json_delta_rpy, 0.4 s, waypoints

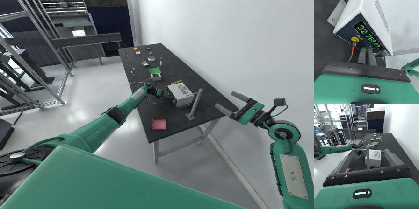R 565 -194 303, 64 77 -7, 77 -63 12, 110. L 786 108 39, 18 -90 -40, -56 -43 71, 8. Camera 133 22 656, 65 19 -74, 28 -96 0

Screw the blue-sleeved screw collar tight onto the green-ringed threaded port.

{"right": {"position": {"x": -1.2, "y": -0.2, "z": 0.5}, "rotation": {"roll": 0.0, "pitch": -0.1, "yaw": 0.0}}, "left": {"position": {"x": -4.9, "y": -2.8, "z": 2.1}, "rotation": {"roll": 28.4, "pitch": -32.3, "yaw": -8.8}, "grip": 0.00}}
